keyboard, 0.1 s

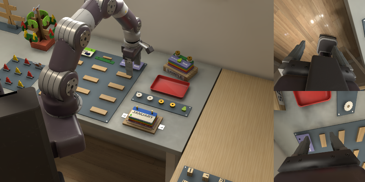R -47 1178 1400, 0 100 -1, -42 -1 -91, 68. L -814 1135 1231, 0 100 0, 94 0 35, 94. Base. Camera 1235, -2 69 73, 100 3 0

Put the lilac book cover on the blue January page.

R> a2 f2 w19
